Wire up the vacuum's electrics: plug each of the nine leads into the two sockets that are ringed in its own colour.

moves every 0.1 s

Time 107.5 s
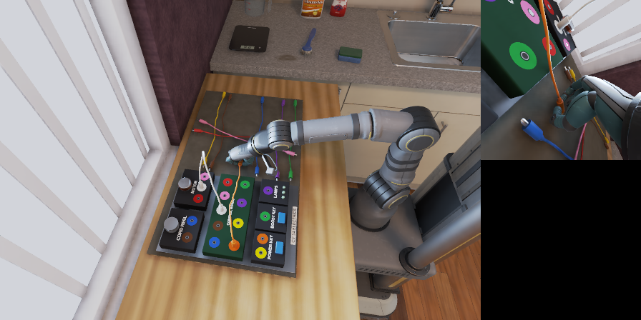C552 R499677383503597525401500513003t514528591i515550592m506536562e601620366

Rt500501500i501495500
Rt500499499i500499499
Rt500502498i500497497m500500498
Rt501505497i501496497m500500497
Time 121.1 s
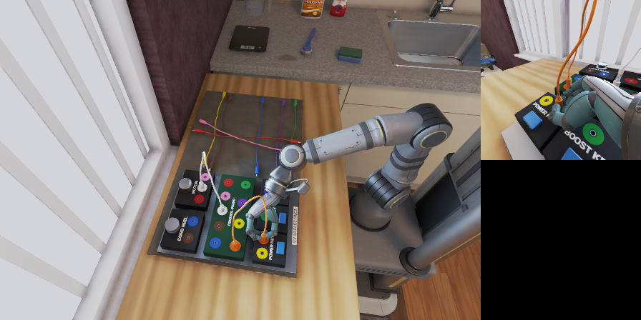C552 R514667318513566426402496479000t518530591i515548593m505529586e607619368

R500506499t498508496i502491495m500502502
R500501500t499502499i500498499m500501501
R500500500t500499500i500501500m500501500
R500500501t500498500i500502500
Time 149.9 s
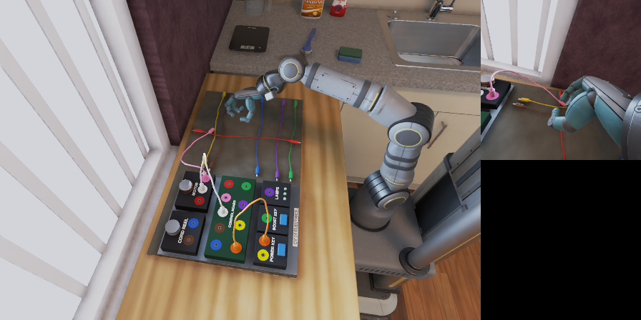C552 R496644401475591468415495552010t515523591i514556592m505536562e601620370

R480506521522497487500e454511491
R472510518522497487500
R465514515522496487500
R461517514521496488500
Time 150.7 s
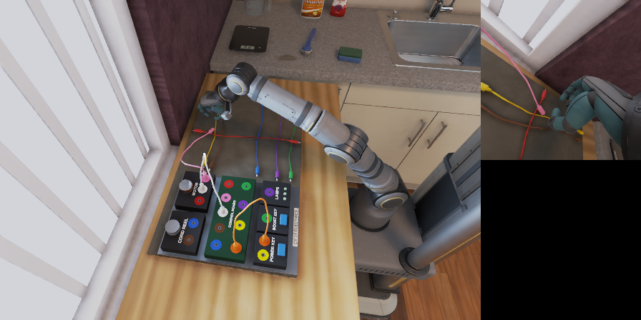C552 R476656413505599514410499543010t515523591i514556592m505536562e567636369

R482542507517497491500
R491542504513498493500
R497535502509498495500
R499523501506499497500
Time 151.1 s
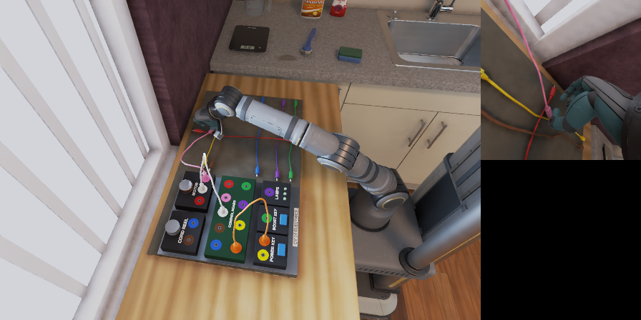C552 R472669415513595528409500541010t515523591i514556592m505536562e563641366

R500512501
hold
hold
hold
hold
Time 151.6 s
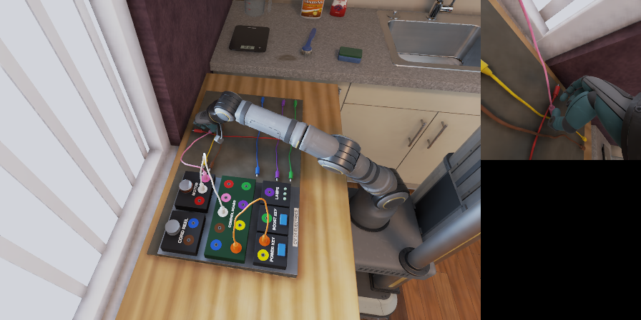C552 R473671415514594530409500541010t515523591i514556592m505536562e563641364

R498477498
R497459495
R498460495
hold
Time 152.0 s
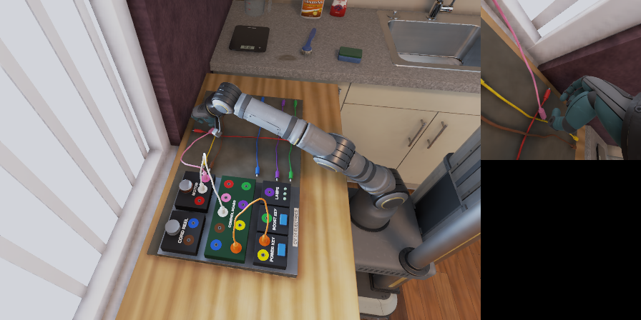C552 R472661414513594530409500541010t515523591i514556592m505536562e560644369

R500491499
hold
R500499500
hold
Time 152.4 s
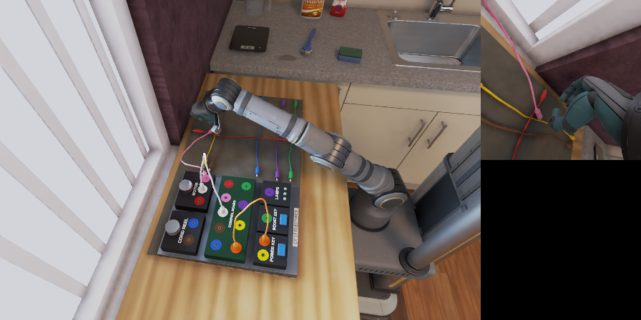C552 R472659413514594530409500541010t515523591i514556592m505536562e559645370

R500511503500502500500
R500533507501505500500
R500542509502506499500
R501532507
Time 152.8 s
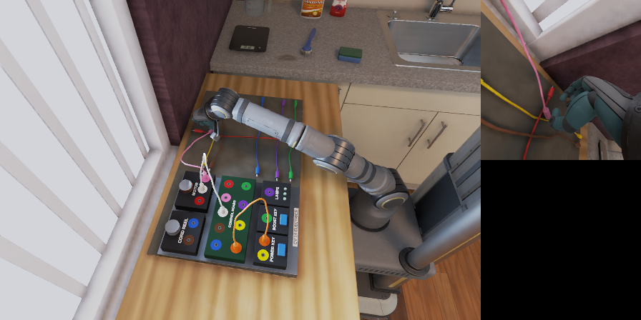C552 R472669415516594531411500545010t515523591i514556592m505536562e560643367

hold
R500504502500501500500
hold
R500500500
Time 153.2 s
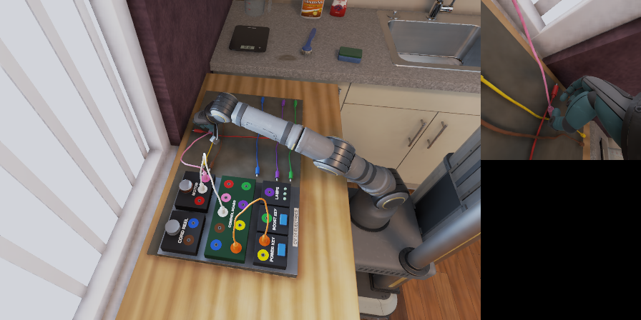C552 R472671416516594531411500546010t515523591i514556592m505536562e560643365

R500500500
R500496500
R499479498498500501500
R499461497495500503500
R501462497
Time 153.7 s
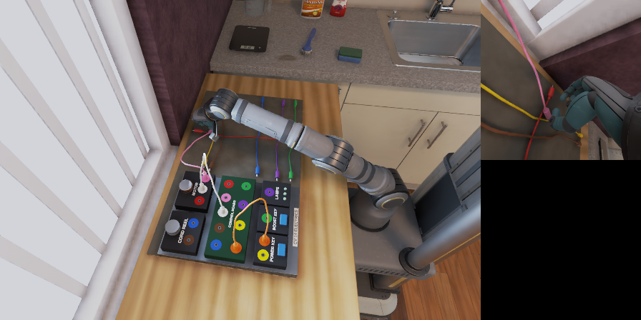C552 R471665415515595529411500546010t515523591i514556592m505536562e559645368

R502475498
R501490499
hold
hold
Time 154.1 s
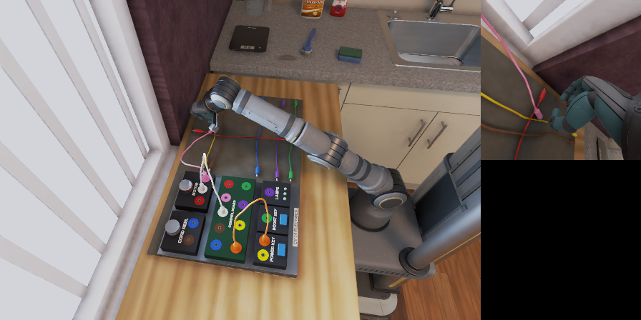C552 R472659414514595527411500546010t515523591i514556592m505536562e558647373

hold
hold
R501506502500499500500
R502514504
R504524505500498500500
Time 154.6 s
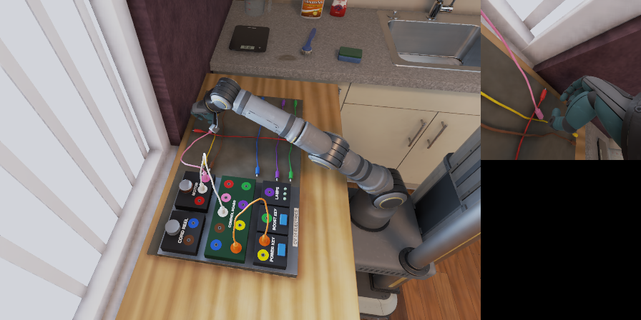C552 R472660415514595527411500546010t515523591i514556592m505536562e559645371

R505532507500497500500
R506534508500497500500e511487482
R506531508
R504524506
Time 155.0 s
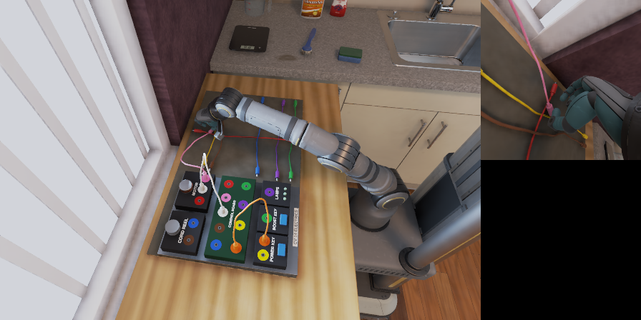C552 R473671417513595527410500543010t515523591i514556592m505536562e563641365

R502517504
R501512502
R500508501
hold
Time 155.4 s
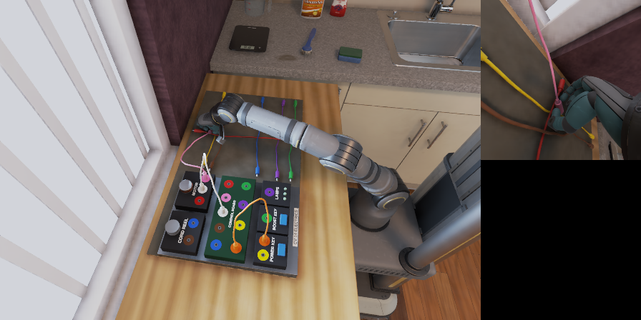C552 R474676418513595527410500543010t515523591i514556592m505536562e563640364

hold
hold
hold
Ri500499500
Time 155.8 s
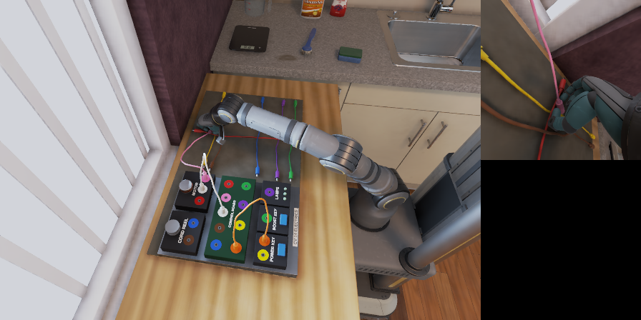C552 R474677418513595527410500543010t515523591i514556592m505536562e563640364

Rt500504500i501495500
hold
Rt500504500i501494500
Rt500503500i500494500
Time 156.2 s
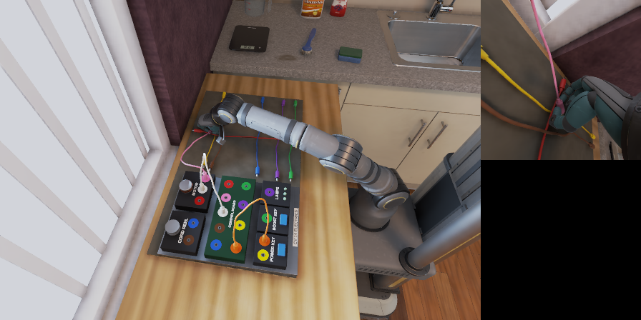C552 R474677418513595527410500543004t514526591i515550592m505536562e563640364

Ri500495500
Rt500498499i500499499
Rt501501499i501496498
Rt501505497i501494496m500500498
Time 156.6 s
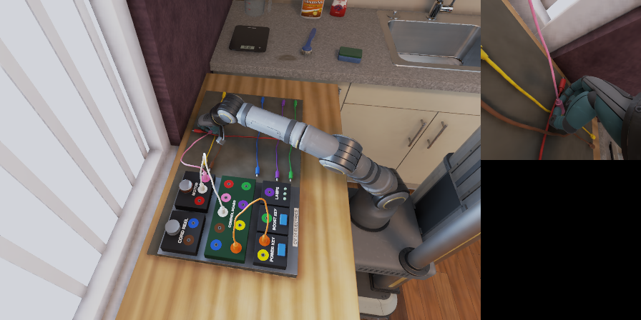C552 R474677418513595527410500543003t515526590i515548592m505536562e563640364

Rt501507497i501493496m500500497
hold
Ri501494497m500500497
Rm500500497
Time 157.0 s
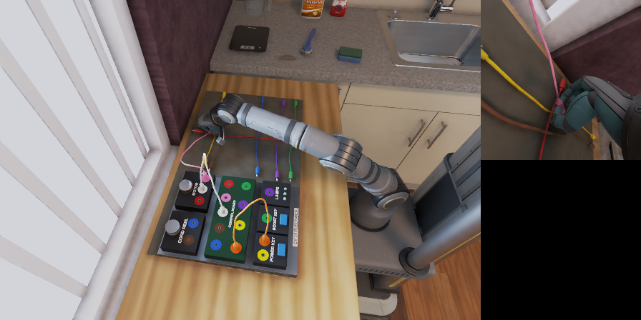C552 R474677418513595527410500543002t515527590i516547591m505536559e563640364

hold
Rm500500497
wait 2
R500496500t501507497i502492496m500501498
R500492500t501511495i502489494
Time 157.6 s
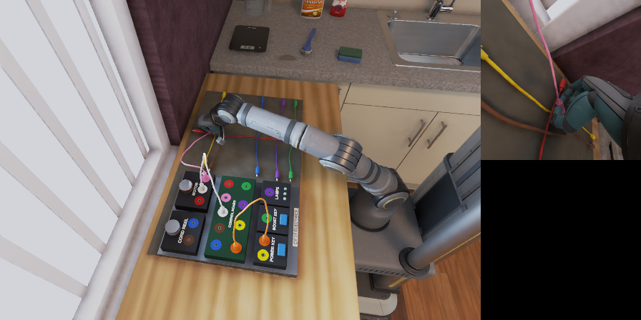C552 R474677418513595527410500543002t515527590i516547591m505536555e563640364

R500487501t501513495i502488493
R500484501i501488493m500501499
R500485501t502513494
R501488500
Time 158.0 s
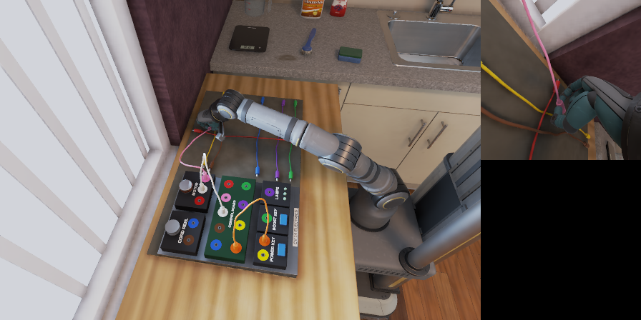C552 R474672418513595527410500543001t514528590i516546592m505538553e563640365

R501492500i502487492
hold
R500498501
hold
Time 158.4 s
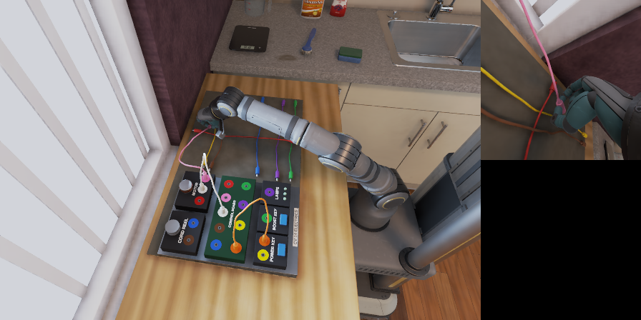C552 R474670418513595527410500543001t514528590i516546592m505538553e563640366

hold
hold
R496500503
R492500506
R488502509
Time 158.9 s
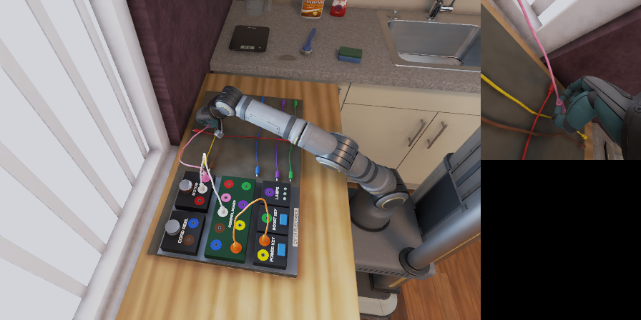C552 R472670419513595527410500543001t514528590i516546592m505538553e562641367

R487504511
R489508509
R494511506
R498513503
